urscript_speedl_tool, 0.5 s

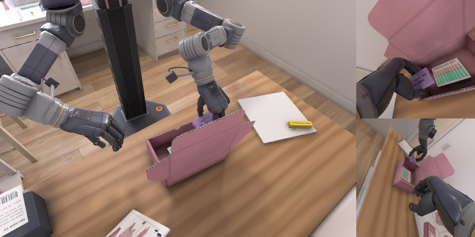R -180 486 310, 21 97 -14, 96 -18 20, 26, tips 15 26 124, 22 67 125, 5 67 125, -13 68 121, -28 70 109. L 110 524 420, 0 100 0, -61 0 79, 45, tips 15 -12 125, 23 -72 126, 6 -72 125, -11 -43 56, -22 -42 51. Base. Camera 639, 2 77 63, 100 -2 0

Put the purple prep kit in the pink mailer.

speedl(in_tool([-0.001, -0.002, 0.000, 0.00, 0.00, 0.00]), a=5) # right
rq_move(187) # right
set_thumb([0.000, 0.000, 0.000]) # right
set_index([0.000, 0.000, 0.000]) # right
set_middle([0.000, 0.000, 0.000]) # right
set_ring([0.000, 0.000, 0.000]) # right
set_little([0.000, 0.000, 0.000]) # right
speedl(in_tool([0.165, 0.028, 0.002, -0.01, 0.00, 0.33]), a=5) # left
rq_move(174) # left
set_thumb([0.000, 0.000, 0.000]) # left
set_index([0.000, 0.000, 0.000]) # left
set_middle([0.000, 0.000, 0.000]) # left
set_ring([0.000, 0.000, 0.000]) # left
set_little([0.000, 0.000, 0.000]) # left
set_base([0.000, 0.000, 0.000])
